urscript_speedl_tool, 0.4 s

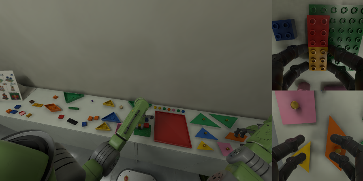R 691 654 203, 1 100 0, 15 0 99, 43, tips 18 -29 147, 18 30 147, -18 29 147, -18 -30 146. L 30 705 342, 0 100 0, -16 0 -99, 29, tips 18 23 146, 18 -22 146, -18 -22 146, -18 23 146. Base. Camera 730, 0 70 72, 100 0 0

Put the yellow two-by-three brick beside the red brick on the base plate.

speedl(in_tool([0.001, -0.003, -0.002, 0.00, 0.00, 0.00]), a=5) # right
rq_move(168) # right
set_thumb([0.000, 0.000, 0.000]) # right
set_index([0.000, 0.000, 0.000]) # right
set_middle([0.000, 0.000, 0.000]) # right
set_ring([0.000, 0.000, 0.000]) # right
speedl(in_tool([0.031, 0.000, -0.021, 0.00, 0.00, -0.02]), a=5) # left
rq_move(189) # left
set_thumb([0.000, 0.005, 0.001]) # left
set_index([0.000, -0.005, 0.000]) # left
set_middle([0.000, -0.005, 0.000]) # left
set_ring([0.000, 0.006, 0.001]) # left
set_base([0.000, 0.000, 0.000])
